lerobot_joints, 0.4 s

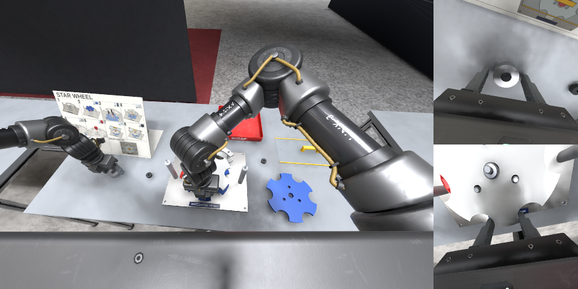R joints 97 -17 -111 117 -66 -5 46, 297 49 88, 0 1 -100, -9 -100 -1, 51. L joints 91 65 -124 101 -57 -6 -60, 420 490 9, 0 0 -100, -8 -100 0, 70. Torso joints 786. Base. Head 0 54. Camera 123 0 640, 58 0 -81, 0 -100 0
{"right_j1.pos": 96.6, "right_j2.pos": -16.5, "right_j3.pos": -111.3, "right_j4.pos": 116.6, "right_j5.pos": -66.1, "right_j6.pos": -4.6, "right_j7.pos": 46.0, "right_grip.pos": 47, "left_j1.pos": 90.6, "left_j2.pos": 64.9, "left_j3.pos": -124.2, "left_j4.pos": 101.4, "left_j5.pos": -56.9, "left_j6.pos": -6.2, "left_j7.pos": -60.1, "left_grip.pos": 63, "t1.pos": 786.0, "forward.pos": 0.0, "left.pos": 0.0, "turn_left.pos": 0.0, "pan.pos": -0.1, "tilt.pos": 54.3}

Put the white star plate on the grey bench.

{"right_j1.pos": 99.7, "right_j2.pos": -16.0, "right_j3.pos": -108.0, "right_j4.pos": 118.6, "right_j5.pos": -67.2, "right_j6.pos": -1.8, "right_j7.pos": 47.7, "right_grip.pos": 38, "left_j1.pos": 99.3, "left_j2.pos": 67.5, "left_j3.pos": -120.9, "left_j4.pos": 108.5, "left_j5.pos": -67.7, "left_j6.pos": -3.7, "left_j7.pos": -55.8, "left_grip.pos": 63, "t1.pos": 786.1, "forward.pos": 0.0, "left.pos": 0.0, "turn_left.pos": 0.0, "pan.pos": -0.1, "tilt.pos": 54.3}
